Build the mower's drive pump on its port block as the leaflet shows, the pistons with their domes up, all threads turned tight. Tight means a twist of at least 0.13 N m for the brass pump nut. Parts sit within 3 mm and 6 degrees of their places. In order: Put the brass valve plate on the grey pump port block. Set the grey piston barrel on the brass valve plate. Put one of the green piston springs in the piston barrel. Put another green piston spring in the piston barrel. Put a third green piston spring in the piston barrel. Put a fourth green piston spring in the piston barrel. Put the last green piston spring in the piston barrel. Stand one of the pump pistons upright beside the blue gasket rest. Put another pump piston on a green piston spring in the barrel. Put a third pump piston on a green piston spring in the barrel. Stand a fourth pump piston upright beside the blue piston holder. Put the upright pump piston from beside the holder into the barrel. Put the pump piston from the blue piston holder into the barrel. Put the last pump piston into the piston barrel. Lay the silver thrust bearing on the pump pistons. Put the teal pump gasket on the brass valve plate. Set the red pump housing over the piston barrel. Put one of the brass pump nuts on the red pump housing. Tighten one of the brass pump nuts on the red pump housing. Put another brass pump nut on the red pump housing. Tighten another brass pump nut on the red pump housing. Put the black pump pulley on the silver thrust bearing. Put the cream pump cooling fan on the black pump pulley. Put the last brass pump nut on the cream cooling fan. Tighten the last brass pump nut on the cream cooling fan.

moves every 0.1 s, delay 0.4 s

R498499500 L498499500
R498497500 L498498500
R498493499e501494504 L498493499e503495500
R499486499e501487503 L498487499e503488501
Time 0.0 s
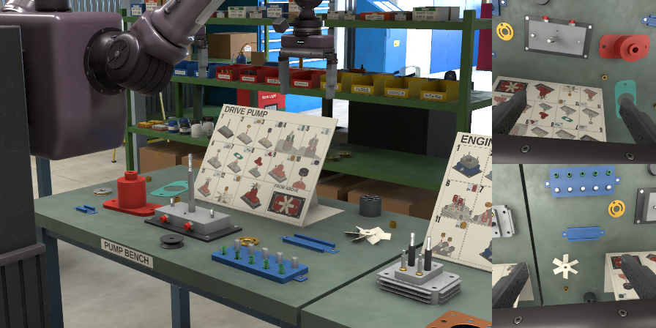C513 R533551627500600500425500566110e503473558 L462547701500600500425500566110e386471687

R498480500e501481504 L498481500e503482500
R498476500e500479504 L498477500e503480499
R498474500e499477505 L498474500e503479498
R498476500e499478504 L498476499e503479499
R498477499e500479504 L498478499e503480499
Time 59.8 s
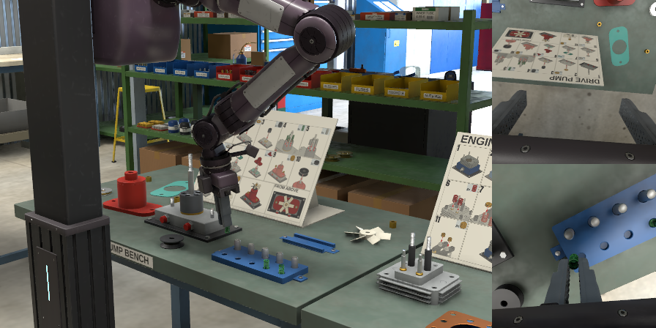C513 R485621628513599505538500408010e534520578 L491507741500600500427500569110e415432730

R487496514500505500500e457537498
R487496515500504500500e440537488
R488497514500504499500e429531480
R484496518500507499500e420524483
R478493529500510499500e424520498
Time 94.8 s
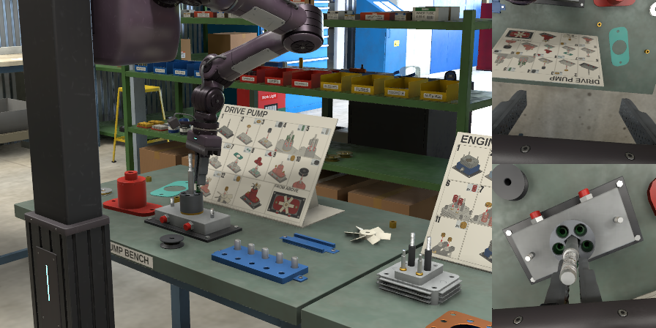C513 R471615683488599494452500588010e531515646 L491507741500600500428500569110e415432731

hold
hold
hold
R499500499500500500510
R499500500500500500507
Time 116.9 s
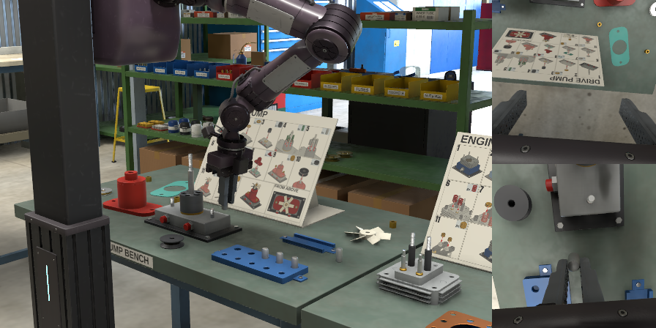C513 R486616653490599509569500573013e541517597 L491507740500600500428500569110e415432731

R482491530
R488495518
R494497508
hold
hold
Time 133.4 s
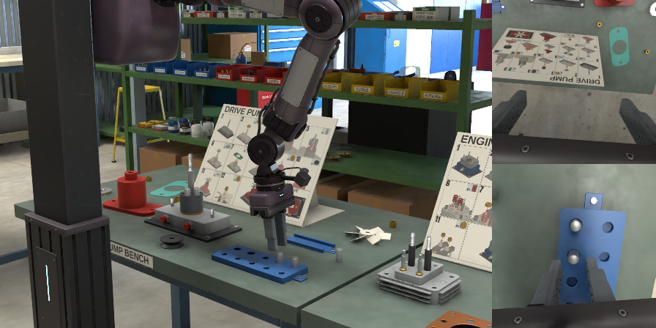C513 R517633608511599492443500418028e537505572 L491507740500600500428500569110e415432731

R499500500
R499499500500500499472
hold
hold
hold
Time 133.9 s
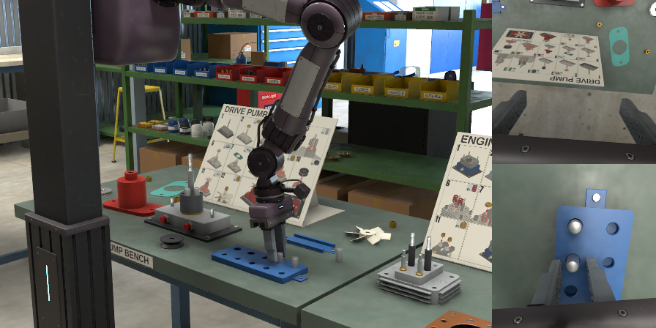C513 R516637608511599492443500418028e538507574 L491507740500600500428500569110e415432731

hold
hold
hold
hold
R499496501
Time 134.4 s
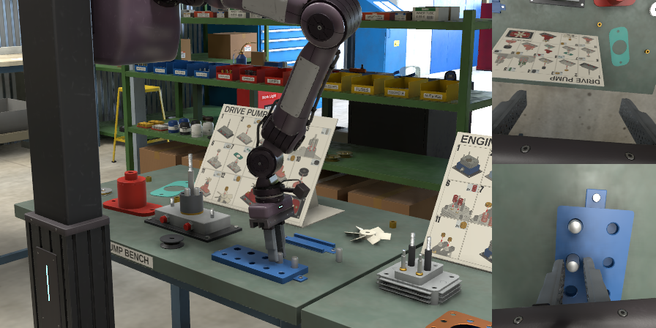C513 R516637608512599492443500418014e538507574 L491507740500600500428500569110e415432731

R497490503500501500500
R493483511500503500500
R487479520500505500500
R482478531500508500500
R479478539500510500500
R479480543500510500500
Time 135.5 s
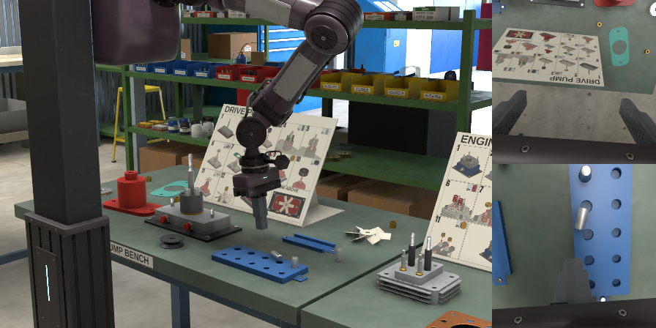C513 R507623628510599491430500428000e541513586 L491508741500600500428500569110e415432731

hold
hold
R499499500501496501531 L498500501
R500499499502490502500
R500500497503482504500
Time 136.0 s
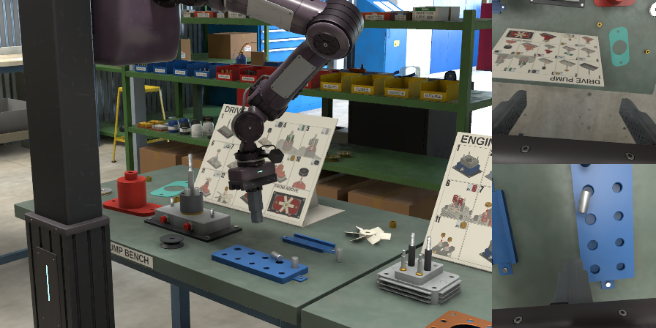C513 R506623629509599490429500429000e541513587 L491507740500600500428500569110e415432731

R501500495504475506500
R501500494504471508500
R501500494504469509500
R501501494503468510500
R501501494502468510500
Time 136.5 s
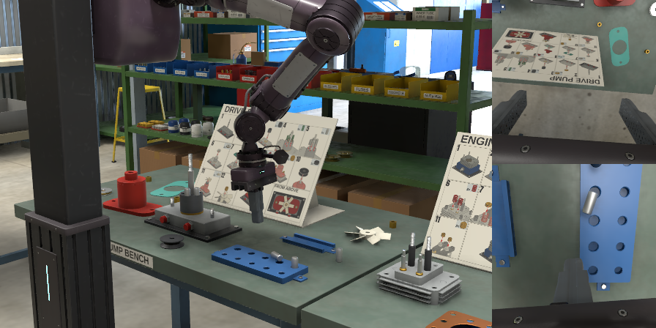C513 R507623628506600495445499416010e541508580 L491507740500600500428500569110e415432731

R500501493500468509500
R500501492499468509500e505497509
R501501492498468509500
R501501491497468509500
R501502490495468509500
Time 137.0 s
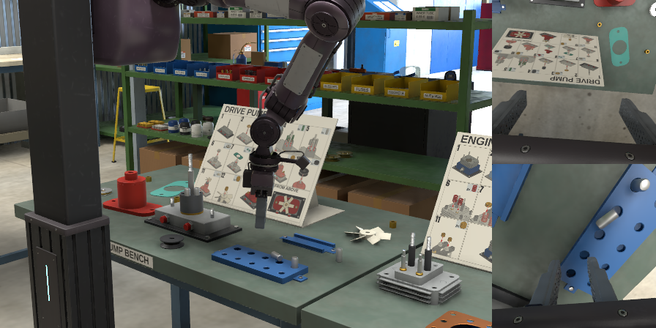C513 R508624625490599499502499400031e540503575 L491507740500600500428500569110e415432731

R502502491494469508500
R502502491494469507500
R502503490493469506500
R503503491492468505500e505510539
R504503492491468504500e503510542
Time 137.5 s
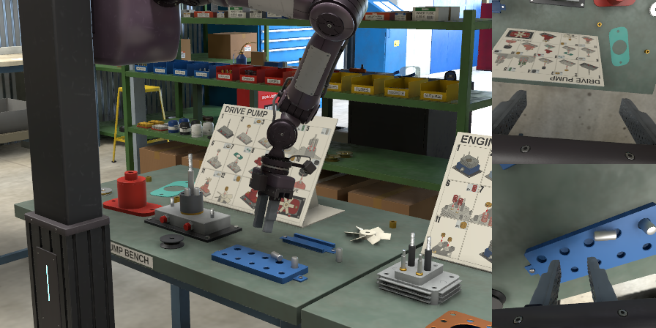C513 R509625620477596483559500419031e543505585 L491507740500600500428500569110e415432731

R505503492491469503500e500511541
R505503492491469502500
R505503493491470501500
R505504493491471500500
R505504494491472498500
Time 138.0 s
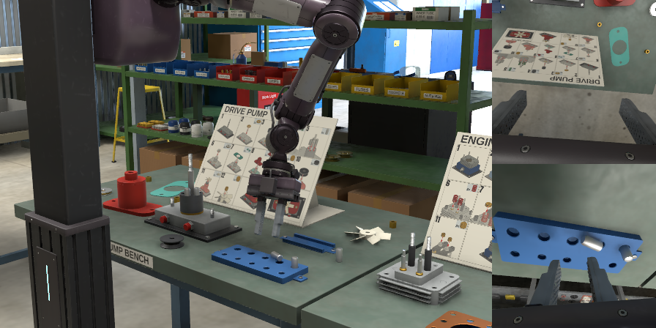C513 R511627615485589457595500467031e545510604 L491507740500600500428500569110e415432731

R505503496492473498500
R504504497494478498500
R503506498496484498500
R501508498497491499500
R500509499499496499500
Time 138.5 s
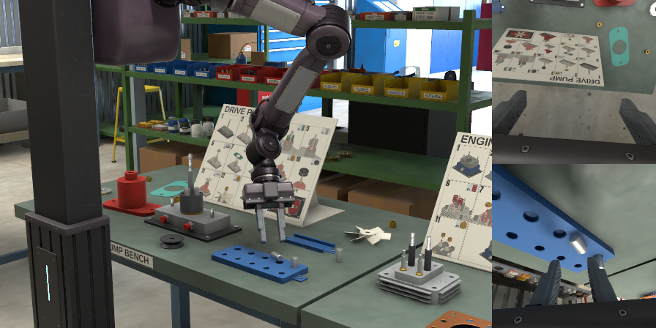C513 R515629611514580442597500523031e540518623 L491507740500600500428500569110e415432731

R499510499
R499509499500500500500
R499507500
R499504500500500500469
hold
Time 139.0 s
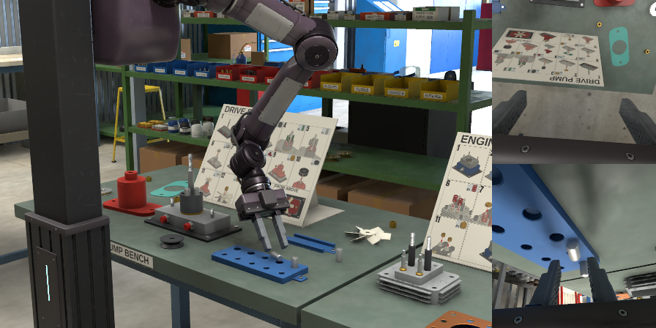C513 R516633611528576442590500543031e536524629 L491507740500600500428500569110e415432731

hold
hold
hold
hold
hold
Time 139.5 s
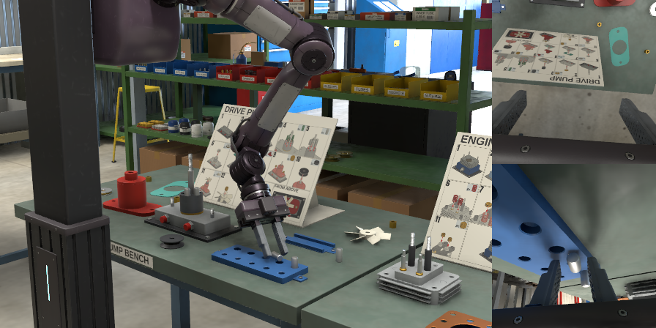C513 R516636611528576442590500543031e535525629 L491507741500600500428500569110e415432731

hold
R499496500
R499492500
R499487500502500501500
R498484500505500503500
R499486501509500505500
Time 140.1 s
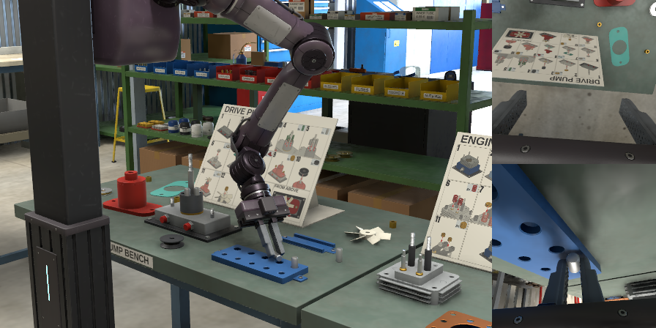C513 R516636611528576442590500543013e535525629 L491507740500600500428500569110e415432731

R499490502513500506500
R499493503515500507500e517478451
R500495504516500508500e513479439
R502496503517501508500e506478435
R503497505517500508500e500477435
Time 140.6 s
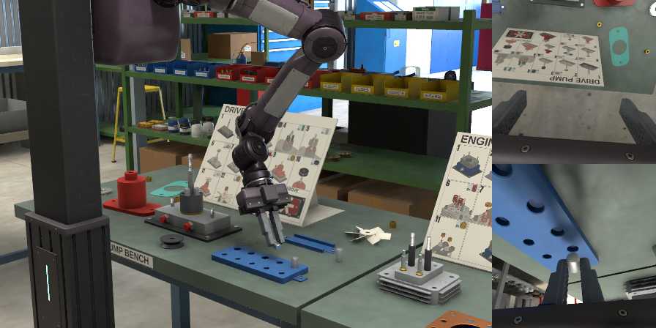C513 R516629611523585452590500543013e542515620 L491507741500600500428500569110e415432731

R504499506517500508500e492481440
R505501506517500508500e487484446
R505502506517500508500e484487452
R505502505517500508500e484488461
R505503505517500508500e486490470
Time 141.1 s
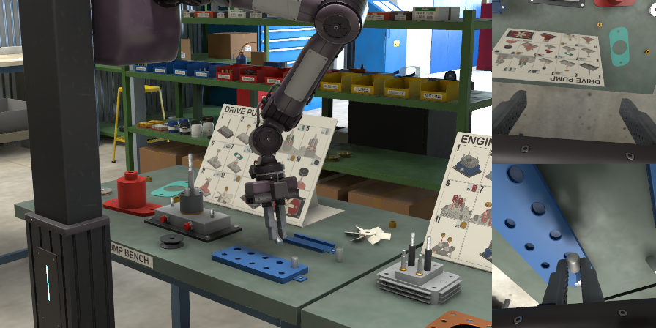C513 R518628614509598481590500543013e544504586 L491507740500600500428500569110e415432731

R505503505517500508500
R504503505517500508500
R504503505517500508500
R504503505517500508500
R503503504517500508500
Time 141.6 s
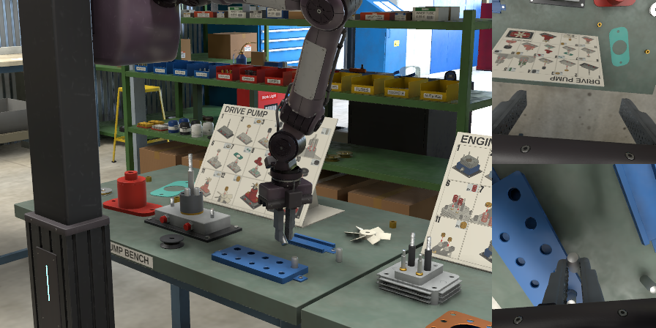C513 R521629617494599512590500543013e536498566 L491507740500600500428500569110e415432731

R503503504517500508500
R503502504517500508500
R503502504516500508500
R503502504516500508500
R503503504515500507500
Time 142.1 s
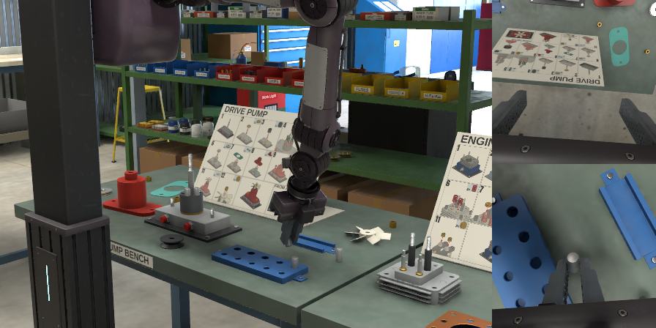C513 R524631620480588543590500543013e534498564 L491507740500600500428500569110e415432731

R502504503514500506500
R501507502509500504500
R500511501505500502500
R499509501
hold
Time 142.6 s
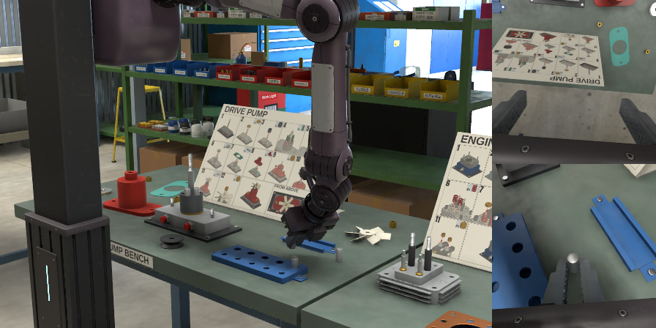C513 R526633622469568566590500543000e535508569 L491507740500600500428500569110e415432731

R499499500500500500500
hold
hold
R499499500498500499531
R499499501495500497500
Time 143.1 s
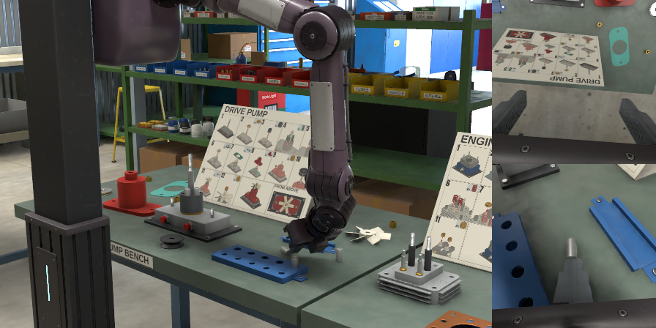C513 R526637622467564569590500543000e534514572 L491507740500600500428500569110e415432731

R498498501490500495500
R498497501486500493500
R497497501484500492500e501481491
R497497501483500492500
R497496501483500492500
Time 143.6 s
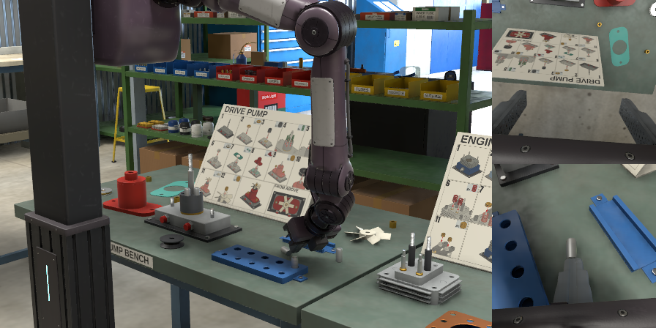C513 R526636622470571564590500543007e536509571 L491507740500600500428500569110e415432731

R498496502483500491500
R498498502483500492500
R498499503483500492500
R497498503483500492500
R497498503483500492500
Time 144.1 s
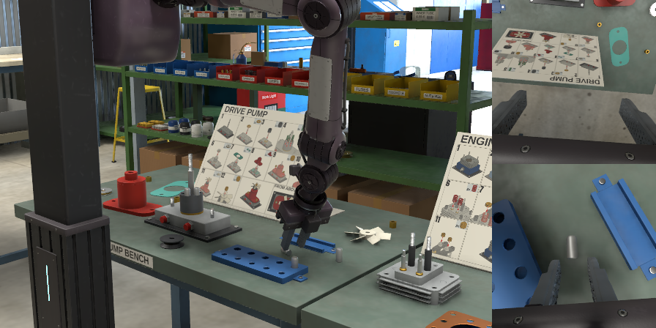C513 R525635623482591538590500543031e536501568 L491507740500600500428500569110e415432731

R497499502483500491500
R498498502483500491500
R497498502483501492500
R497499503483501492500
R498499503483500492500
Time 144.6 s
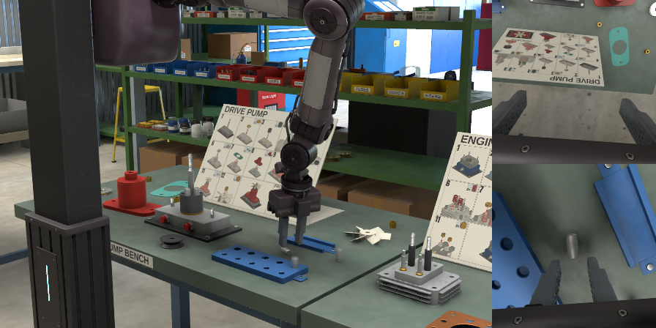C513 R525635624497600507590500543031e540504575 L491507740500600500428500569110e415432731

R497499503482500492500
R497500503482501491500e497524555
R496500502482501491500e493521558
R496500502482500492500e488520557
R496500502483500492500e483519555
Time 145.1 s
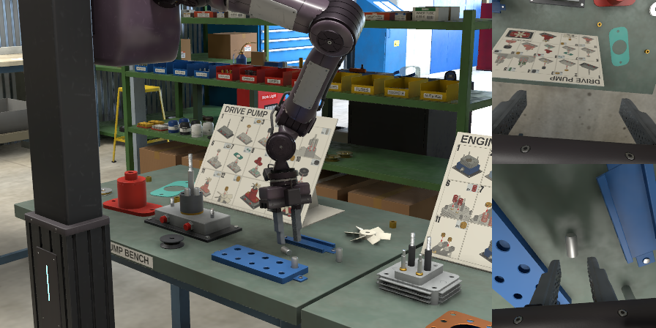C513 R524634626511596475590500543031e543514596 L491507740500600500428500569110e415432731

R496501501485501493500e481515550
R497503501488501494500e481511541
R498506501493500496500
R498509500497500498500
R499510499
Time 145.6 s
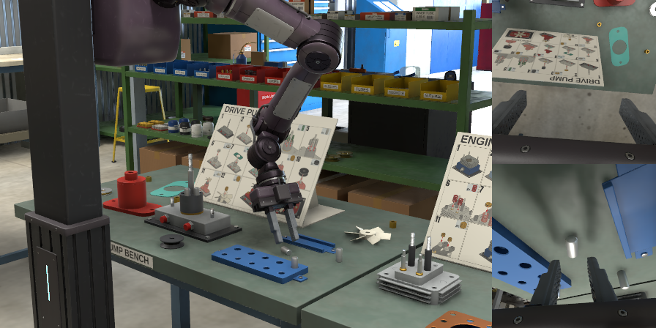C513 R523634627524581447591500542031e537524625 L491507741500600500428500569110e415432731

R499510499
R499507500
R499504500
hold
hold
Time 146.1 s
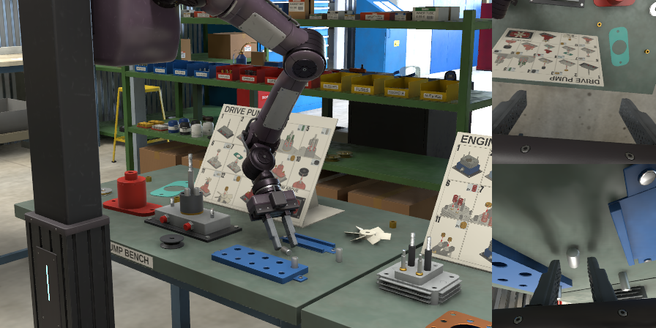C513 R523639628527576441591500542031e531529632 L491507740500600500428500569110e415432731

R499500499500500500469
R499500499
hold
hold
hold
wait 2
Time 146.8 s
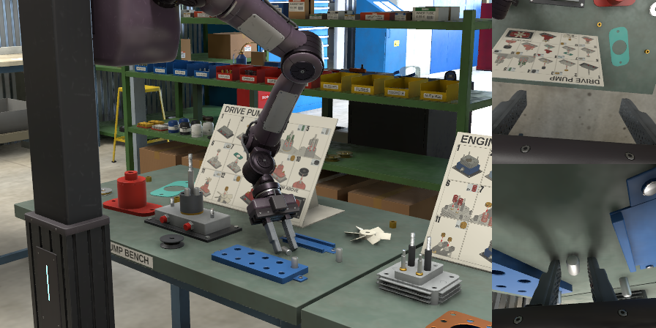C513 R523640628527576441591500542031e530529633 L491507741500600500428500569110e415432731

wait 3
R499496500
R499491499
R500487499502500501500
R500486499505500502500
R499489500509500504500
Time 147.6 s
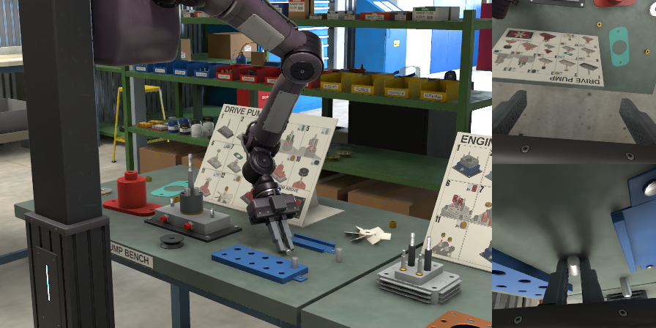C513 R523640628527576441591500542013e531529633 L491507741500600500428500569110e415432731

R499494499513500507500
R499498500516500508500
R499499500516500508500
R499499500516500508500
R499499501517501508500
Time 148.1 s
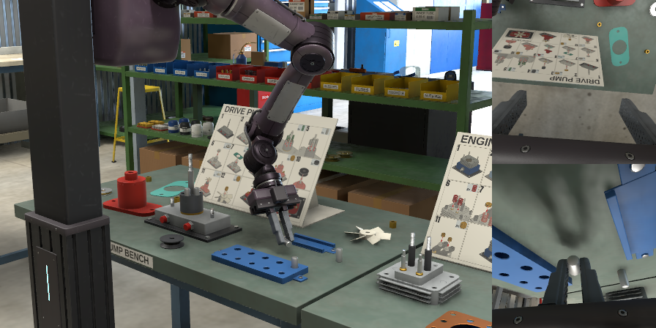C513 R523634628523583450591500542013e539521622 L491507741500600500428500569110e415432731

R497499500517501508500
R498498500517500508500e498485450
R499498501517500508500
R499499500517500508500
R498499500517500508500
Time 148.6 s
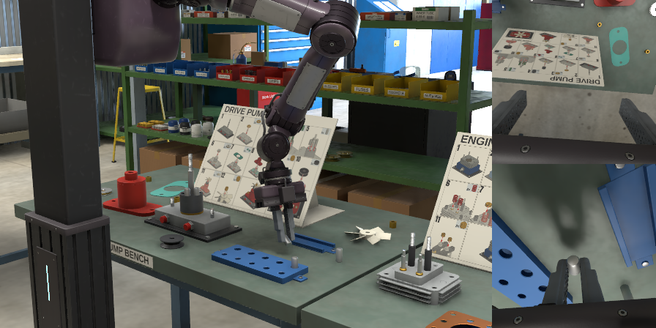C513 R523634628510597478591500541013e545510598 L491507740500600500428500569110e415432731

R498499501517500508500
R499499500517500508500
R499499500517500508500
R498499500517500508500
R499499500517500508500
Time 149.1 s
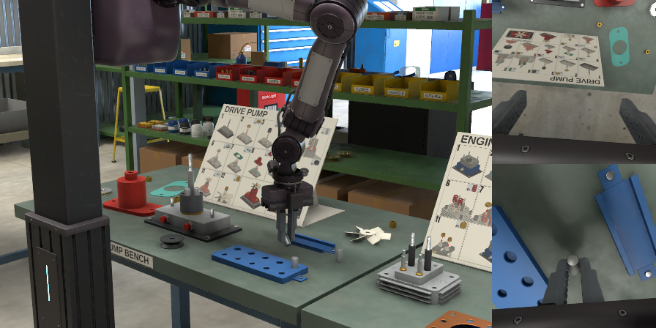C513 R522634629495599509591500541013e541503577 L491507740500600500428500569110e415432731

R499498499517500508500
R499498499517500507500
R499499500517500507500
R498499500516500508500
R498499500515500507500
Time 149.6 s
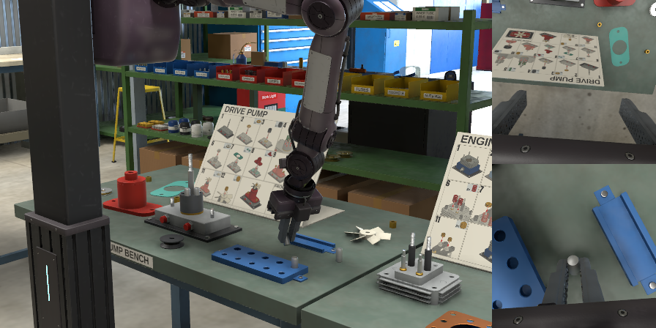C513 R523633629481590540591501541013e537502569 L491507740500600500428500569110e415432731

R499501500514500506500
R499506500510500504500
R498510499505500502500
R498510500
R498509501
